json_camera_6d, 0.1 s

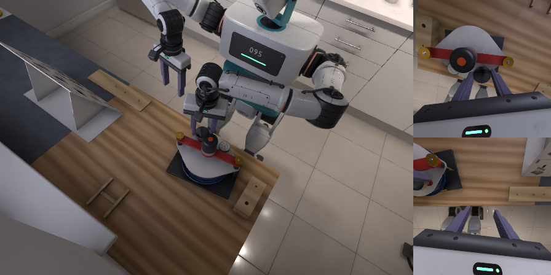R -125 -191 881, -9 53 84, -74 -60 31, 70. L -15 -18 821, -9 53 84, -98 -17 1, 51. Base. Camera 1647, 8 -53 -84
{"right": {"position": [-0.125, -0.191, 0.881], "rotation": [-0.671, 0.592, -0.446, -0.736, -0.603, 0.307], "gripper": 0.070}, "left": {"position": [-0.015, -0.018, 0.821], "rotation": [-0.150, 0.829, -0.538, -0.985, -0.173, 0.007], "gripper": 0.051}, "base": [0.000, 0.000, 0.000]}

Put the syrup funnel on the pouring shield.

{"right": {"position": [-0.125, -0.191, 0.881], "rotation": [-0.671, 0.592, -0.446, -0.736, -0.603, 0.307], "gripper": 0.070}, "left": {"position": [-0.015, -0.017, 0.823], "rotation": [-0.149, 0.829, -0.538, -0.985, -0.173, 0.007], "gripper": 0.041}, "base": [0.000, 0.000, 0.000]}
